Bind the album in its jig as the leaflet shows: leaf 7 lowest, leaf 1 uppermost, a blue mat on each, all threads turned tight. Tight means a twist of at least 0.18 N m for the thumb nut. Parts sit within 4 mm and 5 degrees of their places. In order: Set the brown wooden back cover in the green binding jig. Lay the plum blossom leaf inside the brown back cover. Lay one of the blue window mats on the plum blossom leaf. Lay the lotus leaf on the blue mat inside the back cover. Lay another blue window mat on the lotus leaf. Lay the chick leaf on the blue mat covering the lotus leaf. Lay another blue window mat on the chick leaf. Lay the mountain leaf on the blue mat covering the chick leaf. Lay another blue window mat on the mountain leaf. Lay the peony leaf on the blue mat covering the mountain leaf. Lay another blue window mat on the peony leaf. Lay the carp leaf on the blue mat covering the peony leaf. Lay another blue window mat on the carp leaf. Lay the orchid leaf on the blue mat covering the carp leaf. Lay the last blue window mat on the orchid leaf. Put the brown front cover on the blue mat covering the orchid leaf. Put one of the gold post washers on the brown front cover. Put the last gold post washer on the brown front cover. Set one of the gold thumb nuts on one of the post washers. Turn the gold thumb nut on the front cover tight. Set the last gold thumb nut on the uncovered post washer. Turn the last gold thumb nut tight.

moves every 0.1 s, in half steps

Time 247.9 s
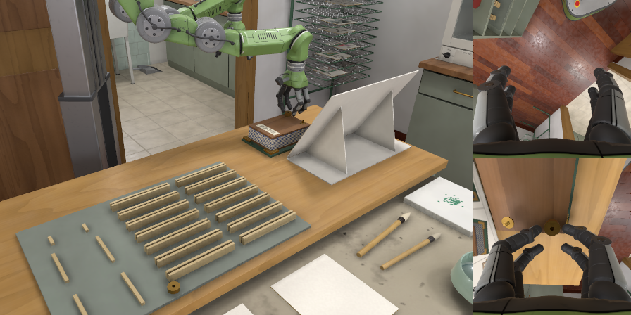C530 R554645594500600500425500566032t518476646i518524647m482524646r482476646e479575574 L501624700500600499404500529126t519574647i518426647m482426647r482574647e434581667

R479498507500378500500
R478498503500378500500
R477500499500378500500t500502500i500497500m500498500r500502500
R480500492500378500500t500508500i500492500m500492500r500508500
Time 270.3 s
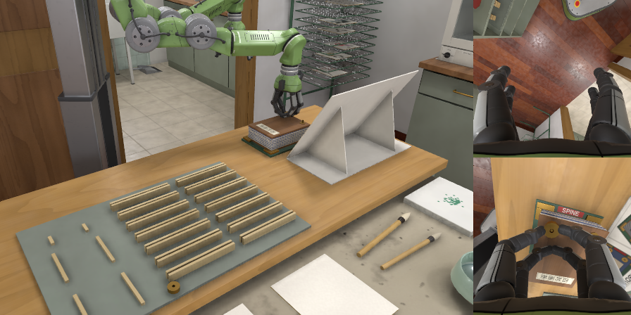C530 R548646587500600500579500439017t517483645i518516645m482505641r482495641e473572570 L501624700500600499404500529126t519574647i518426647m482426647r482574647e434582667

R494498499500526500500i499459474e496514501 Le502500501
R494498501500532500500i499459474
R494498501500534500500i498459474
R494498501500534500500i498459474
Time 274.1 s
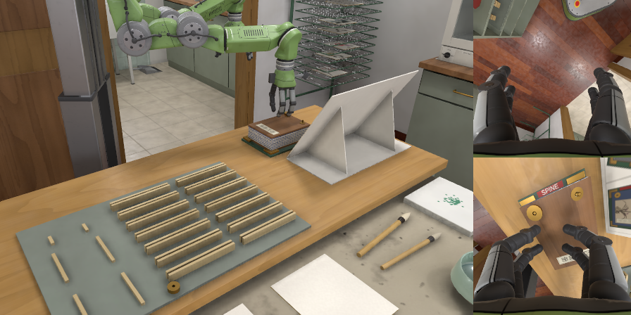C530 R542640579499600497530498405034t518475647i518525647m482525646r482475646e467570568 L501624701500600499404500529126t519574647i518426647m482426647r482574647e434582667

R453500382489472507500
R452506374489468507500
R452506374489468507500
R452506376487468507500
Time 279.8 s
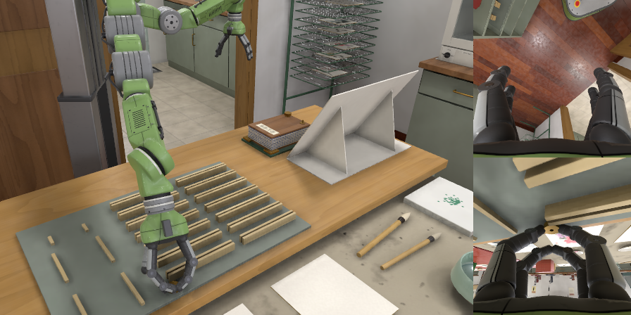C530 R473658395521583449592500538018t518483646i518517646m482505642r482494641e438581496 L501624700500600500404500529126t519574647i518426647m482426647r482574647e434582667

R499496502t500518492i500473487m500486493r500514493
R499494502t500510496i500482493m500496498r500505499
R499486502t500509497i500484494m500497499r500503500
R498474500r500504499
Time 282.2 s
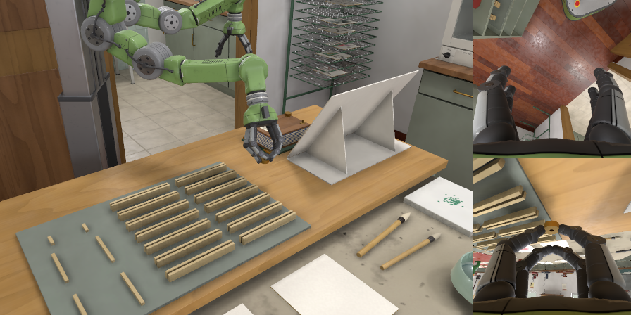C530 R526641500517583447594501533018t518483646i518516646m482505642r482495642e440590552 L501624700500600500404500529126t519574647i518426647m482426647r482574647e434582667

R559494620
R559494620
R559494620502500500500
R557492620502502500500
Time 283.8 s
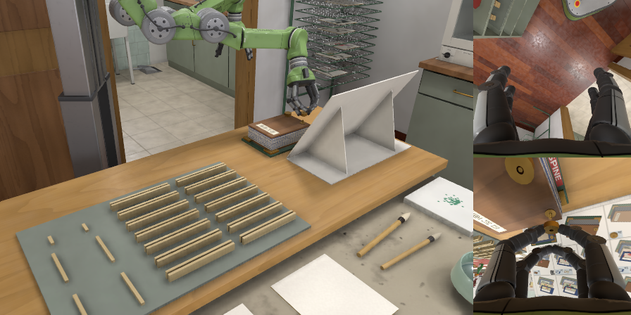C530 R563637573516583447596501529018t518482646i518516646m482506642r482494642e482569581 L500624700500600499404500529126t519574647i518426647m482426647r482574647e434582667

Rr500503499
Rt500511496i500484494m500495498r500505498
Rt500513495
R497498497
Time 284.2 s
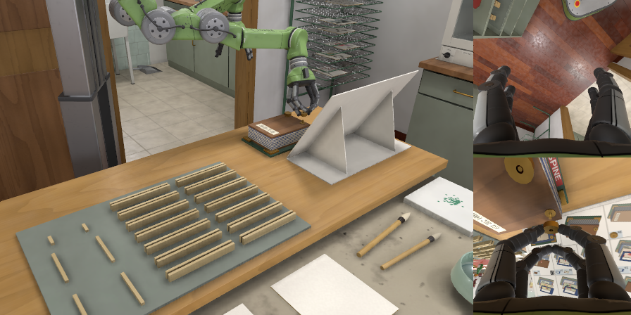C530 R563637573516583447596500529019t518482646i518516646m482506642r482494642e481569581 L501624701500600499404500529126t519574647i518426647m482426647r482574647e434582667

Rt500512496
R497498497
hold
hold
R497504497t500511496i500485495m500497499r500504499
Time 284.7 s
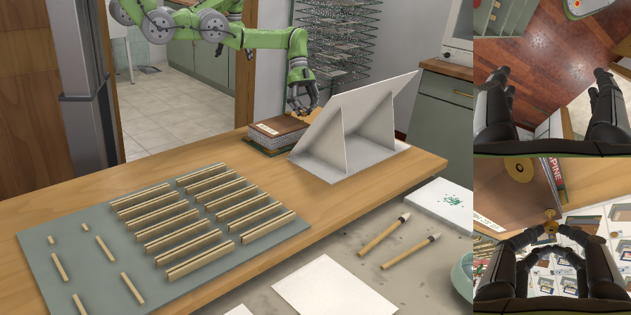C530 R563637573516583447596500529019t518482646i518516646m482506642r482494642e481569581 L501624700500600499404500529126t519574647i518426647m482426647r482574647e434582667

R497510497t500510496i500486495r500503499
R497514497
R497514497
R495514497m500497499
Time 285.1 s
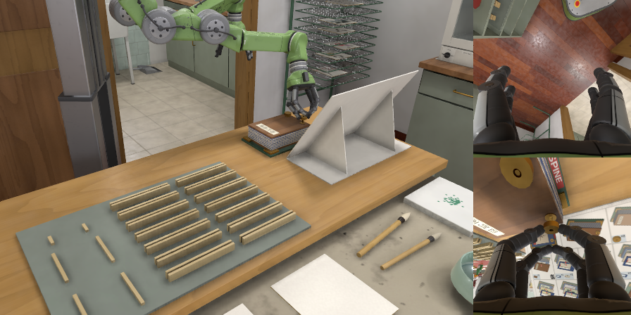C530 R563641573516583447596501529019t518482646i518517646m482506643r482493643e482570581 L501624700500600499404500529126t519574647i518426647m482426647r482574647e434582667

R498512499
R498508499
R498504499
R498500499
hold
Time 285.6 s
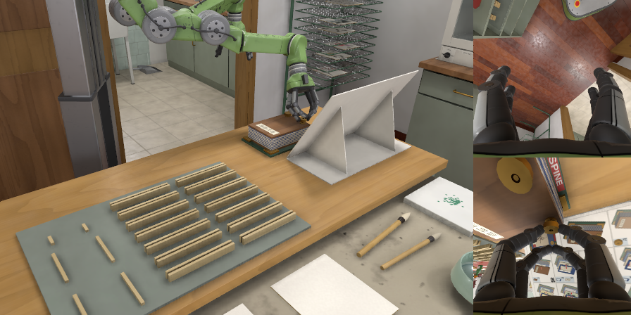C530 R563642573516583447596500529019t518482646i518516646m482507643r482493643e482571581 L500624700500600499404500529126t519574647i518426647m482426647r482574647e434582667

hold
Rt500505498i500493497m500499499r500501499
Rt501500500i500499500m500499500r500501500
Rt500499500i500501500m500501500r500499500
Rt500499500i500502500m500502500r500498500
Rt500498500i500502500m500503500r500497500
Rt500498500i500503500m500503500r500497500
Rt500495500i500505500m500511502r500490502
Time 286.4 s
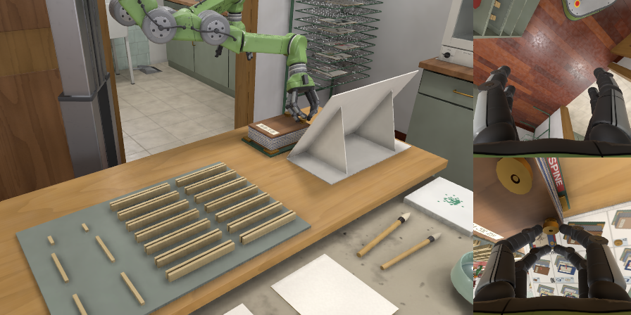C530 R563643573516583447596500529027t518478647i518520646m482510643r482490643e482571581 L501624700500600499404500529126t519574647i518426647m482426647r482574647e434582667

Rt500497500m500512503r500488503
Rt500499500m500511503r500489503
Rt500501500
Rr500496501
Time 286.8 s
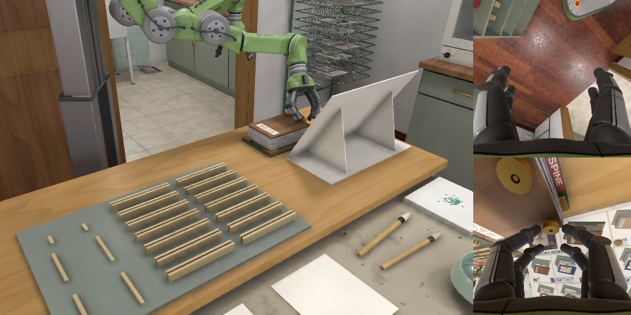C530 R563643573516583447596500529032t518476647i518523646m482522646r482478646e482571581 L501624700500600499404500529126t519574647i518426647m482426647r482574647e434582667

Rm500502500
R499498496509482504500
R501498496523448511500
R503498493533420519500
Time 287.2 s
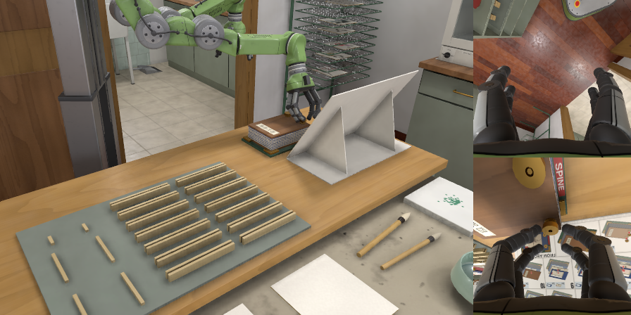C530 R564643573522589460586501551032t518476647i518524646m482524646r482476646e478574577 L501625701500600499404500529126t519574647i518426647m482426647r482574647e434582667

R506500492536406529500
R512502497533402535500
R513504503525406537500
R512504507519412539500
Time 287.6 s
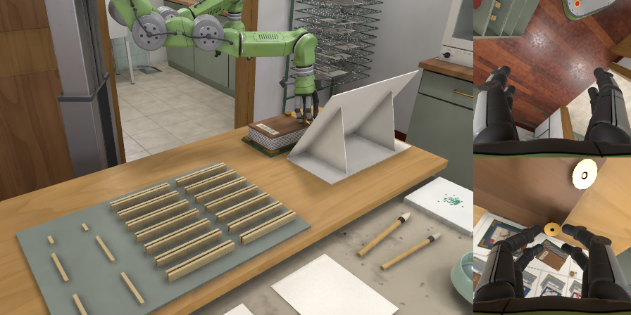C530 R566644574513599494535501594032t518476647i518524646m482524646r482476646e480572568 L500624700500600500404500529126t519574647i518426647m482426647r482574647e434582667

R507504513510408533500
R502498516503396522500
R494498516500388510500
R487496515499384504500
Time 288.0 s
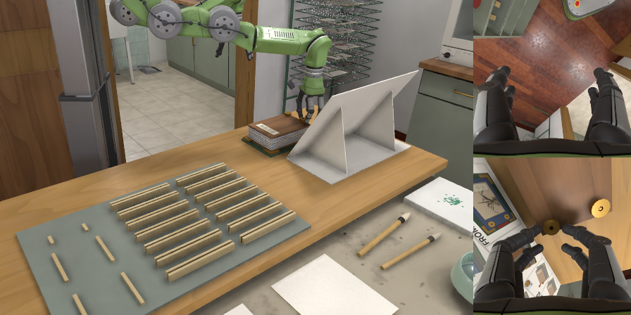C530 R566645578500600500461500592032t518476647i518524646m482524646r482476646e491565567 L501625700500600499404500529126t519574647i518426647m482426647r482574647e434582667

R483498514500384500500
R482498512500384500500
R483498508500384500500
R483500506500384500500t500501500
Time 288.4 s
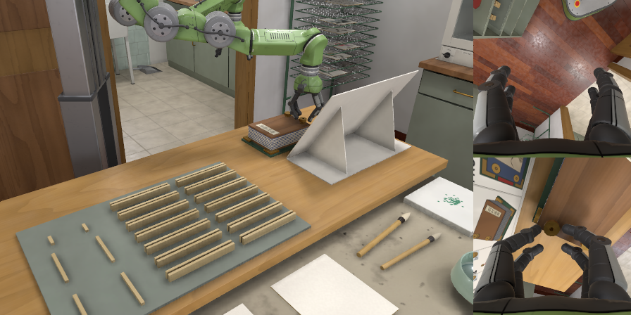C530 R563644580500600500406500533032t518476647i518524646m482524646r482476646e488570568 L500624700500600499404500529126t519574647i518426647m482426647r482574647e434582667

R480502503500384500500t500506500i500494500m500494500r500506500
R479500497500384500500t500511500i500489500m500489500r500511500
R482500494500412500500t500505498i500493498m500493498r500507498
R489500496500458500500t500513494i500479491m500480491r500520491
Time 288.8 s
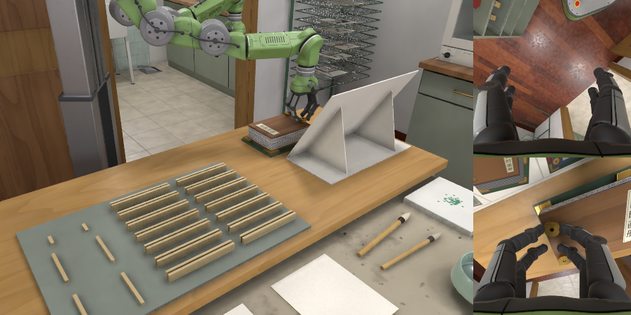C530 R560645580500600500406500465021t518482646i518518646m482515645r482486645e484575568 L500624700500600499404500529126t519574647i518426647m482426647r482574647e434582667

R500502500500520500500t500524487i500465480m500468481r500532481
R511502502500574500500t500530483i500460474m500466478r500534477
R515500501500608500500i500461475m500474483r500526483
R516500498500618500500t500530484i500459475m500473483r500528482
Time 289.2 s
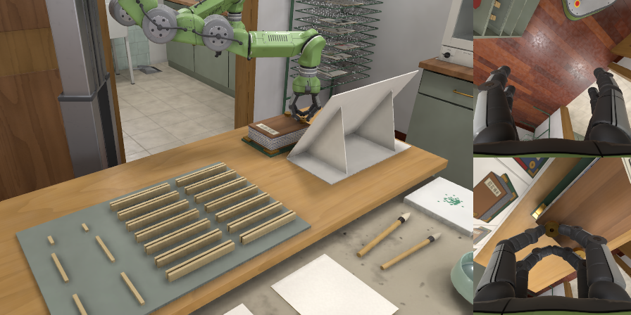C530 R563645580499600500402499518017t518484645i518517645m482505640r482495641e486572569 L501624700500600499404500529126t519574647i518426647m482426647r482574647e434582667

R515500492500618498500
R514498489500618498500
R511500487500618500500
R508500484500620500500
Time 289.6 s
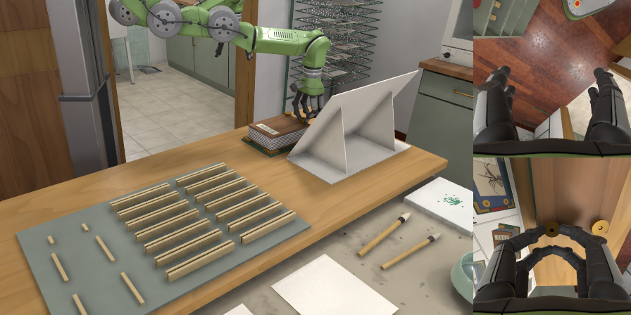C530 R566645578499600500449500586017t518484645i518517645m482505641r482495641e491565568 L500624700500600499404500529126t519574647i518426647m482426647r482574647e434582667

R504500483500620498500
R500498482500618498500
R495500481502618500500
R493500481500618500500
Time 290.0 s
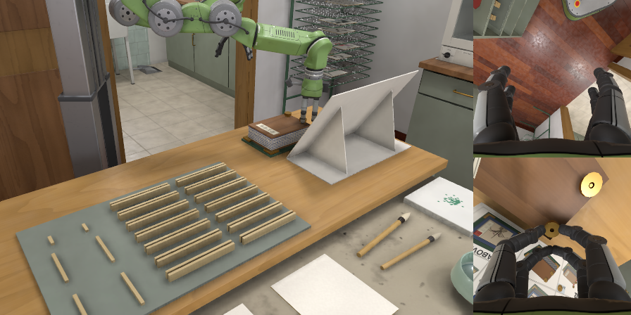C530 R566645574500600501531500595017t518484645i518517645m482505641r482495641e493561566 L501624700500600500404500529126t519574647i518426647m482426647r482574647e434582667

R490500482500618500500
R486500485500618498500
R483500488500618500500
R479500491500620500500
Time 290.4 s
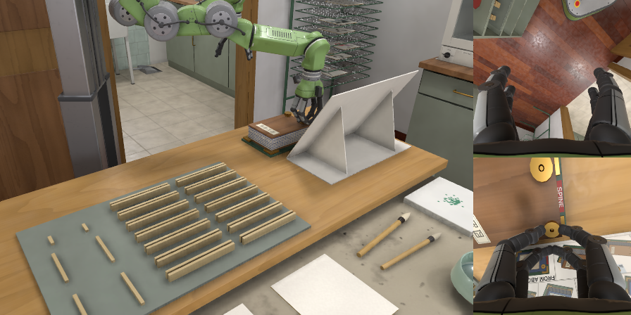C530 R564645571500600500592500540017t518484645i518517645m482505641r482495641e490561565 L500624700500600499404500529126t519574647i518426647m482426647r482574647e434582667

R478500495500620500500
R479500499500620500500
R478500503500618500500
R479500507500618500500
